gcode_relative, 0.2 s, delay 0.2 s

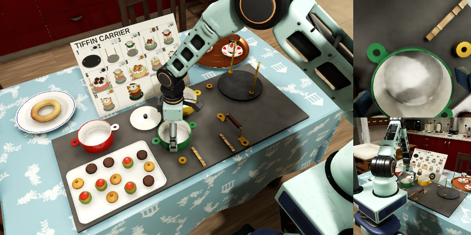R 488 246 49, 1 0 -100, -87 49 -1, 138. Base. Camera -50 495 829, 58 -28 -76, -46 -89 -2

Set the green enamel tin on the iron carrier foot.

G91 G1 X0.0 Y0.0 Z0.0 A0.0 B0.0 C0.0 S107.0
